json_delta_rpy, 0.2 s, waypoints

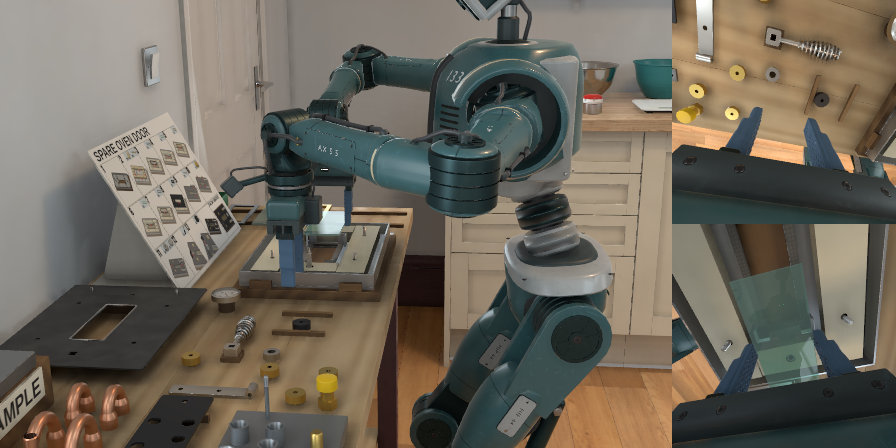R 360 -131 75, 1 -1 -100, 100 -8 1, 69. L 374 336 128, 0 0 -100, -8 -100 0, 53. Base. Camera 213 1561 558, 7 -96 -28, -100 -7 -2

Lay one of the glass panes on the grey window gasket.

{"right": {"position": {"x": 6.8, "y": 58.9, "z": 2.0}, "rotation": {"roll": 0.3, "pitch": -0.1, "yaw": 0.0}, "grip": 0.54}, "left": {"position": {"x": 0.1, "y": 0.4, "z": -0.7}, "rotation": {"roll": -0.1, "pitch": 0.0, "yaw": 0.0}}, "base": {"forward": -0.2, "left": 0.0, "turn_left": 0.0}}
